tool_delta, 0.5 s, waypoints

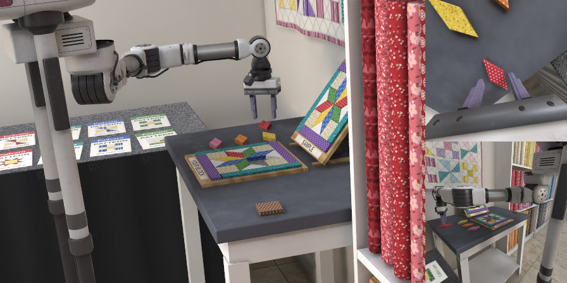R 115 577 2223, 0 100 0, -95 0 33, 53. Base. Camera 619, -3 28 96, 100 9 0

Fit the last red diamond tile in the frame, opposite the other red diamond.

R499500521500501499500 B500500500
